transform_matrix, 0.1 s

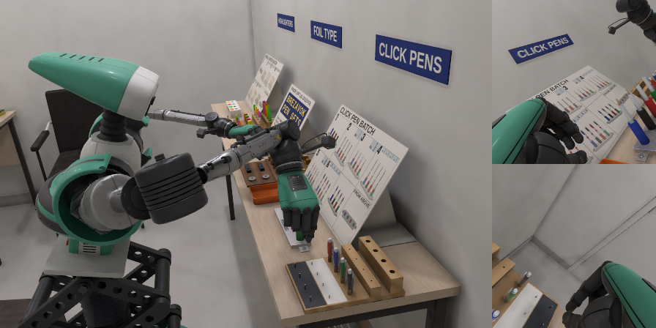R 505 -309 949, -1 -3 -100, 6 -100 2, 0, tips 15 39 124, 16 54 126, 6 45 65, -10 42 58, -22 41 52. L 502 195 939, 44 -52 -74, -56 49 -67, 8, tips 15 -35 125, 21 -58 125, 4 -59 126, -12 -59 122, -28 -61 110. Base. Camera 300 -1034 1446, 11 91 -40, 98 -16 -8
right matrix: 0.998 0.057 -0.008 0.505 0.057 -0.998 -0.025 -0.309 -0.010 0.025 -1.000 0.949; gripper: 0.000; thumb: 0.015 0.039 0.124; index: 0.016 0.054 0.126; middle: 0.006 0.045 0.065; ring: -0.010 0.042 0.058; little: -0.022 0.041 0.052
left matrix: -0.704 -0.559 0.438 0.502 -0.706 0.485 -0.516 0.195 0.076 -0.673 -0.736 0.939; gripper: 0.008; thumb: 0.015 -0.035 0.125; index: 0.021 -0.058 0.125; middle: 0.004 -0.059 0.126; ring: -0.012 -0.059 0.122; little: -0.028 -0.061 0.110
base: 0.000 0.000 0.000

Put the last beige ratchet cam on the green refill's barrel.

right matrix: 0.999 -0.048 -0.012 0.516 -0.048 -0.998 -0.033 -0.257 -0.010 0.034 -0.999 0.951; thumb: 0.016 0.045 0.122; index: 0.018 0.047 0.123; ring: -0.011 0.042 0.058; little: -0.021 0.041 0.052
left matrix: -0.704 -0.559 0.438 0.503 -0.706 0.485 -0.517 0.195 0.076 -0.673 -0.736 0.939; index: 0.021 -0.058 0.126
